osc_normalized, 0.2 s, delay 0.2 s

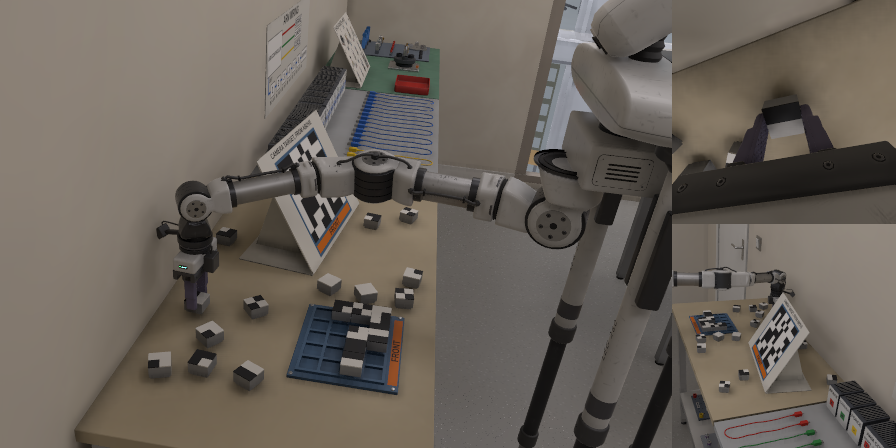R 930 57 39, 0 0 -100, -10 -99 -1, 40. Base. Camera 546 1118 818, 9 -88 -47, -99 -14 7

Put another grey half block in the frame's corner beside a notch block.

[-0.292, -0.048, 0.087, -0.005, 0.000, 0.031, 1.00, 0.000, 0.000, 0.000]
